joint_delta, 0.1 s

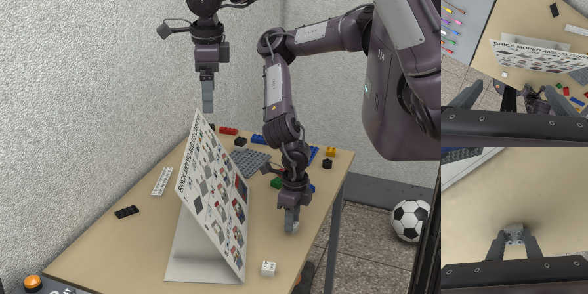R joints 68 36 -116 116 -61 -33 13, 274 -124 22, 0 0 -100, -47 -88 0, 31. L joints 152 -4 -138 90 -35 62 -172, 483 -11 445, 0 0 -100, 0 -100 0, 110. Torso joints 875. Base. Camera 442 1041 902, 2 -87 -48, -100 -1 -1

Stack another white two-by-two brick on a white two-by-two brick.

R500502500499502502496469 B500500500
